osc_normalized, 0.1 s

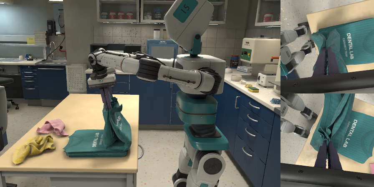R 532 -65 1064, -24 24 -94, 94 30 -17, 6. L 517 139 1064, -18 -9 -98, 98 -6 -17, 5. Base. Camera 377 1250 1442, -2 -96 -26, -100 1 2

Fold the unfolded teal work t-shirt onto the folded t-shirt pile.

[0.048, 0.004, -0.040, 0.000, 0.000, 0.000, 1.00, 0.044, 0.007, -0.046, 0.000, 0.000, 0.000, 1.00, 0.000, 0.000, 0.000]
